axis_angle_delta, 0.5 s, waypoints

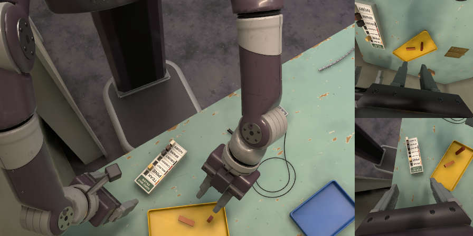R 492 -231 112, -18 42 -89, 91 42 1, 82. L 593 -52 138, 21 -46 -86, 91 42 0, 34. Camera 688 -165 861, -37 16 -92, 40 91 -1

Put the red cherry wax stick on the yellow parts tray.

right position: -0.1 -0.1 0.1; rotation: -0.60 0.61 0.51 0.2
left position: -0.1 0.0 0.0; rotation: 0.19 0.90 -0.40 0.4
